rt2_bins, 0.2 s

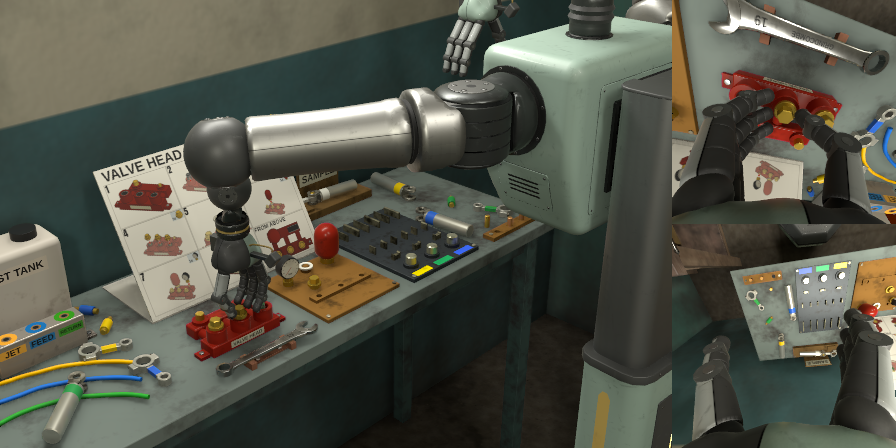R 476 -240 396, 0 0 -100, 0 100 0, 126, tips 0 -75 145, 23 74 147, 0 74 147, -23 74 147. L 473 392 62, 0 0 -100, -25 97 0, 25, tips 0 22 145, 23 -20 147, 0 -21 147, -23 -20 146. Base. Camera -693 1105 873, 70 -57 -43, -64 -77 -3

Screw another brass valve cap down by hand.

0 128 128 128 128 128 128 0 128 128 128 128 128 128 128 128 128 128 128 128 127 128 128 128 128 209 204 128 128 128 128 128 128 128 128 128 128 128 128 128 128 128
